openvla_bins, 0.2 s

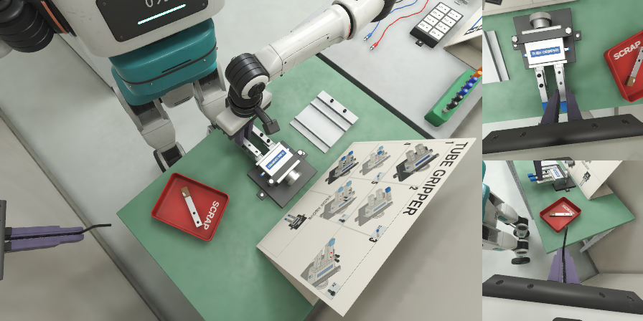R -342 153 533, 53 15 83, 25 91 -32, 4. L 3 -60 701, -2 34 94, -71 66 -26, 15. Base. Camera 703, 3 -34 -94

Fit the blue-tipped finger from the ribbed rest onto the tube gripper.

128 128 128 128 128 128 0 127 129 134 128 128 128 0 128 128 128
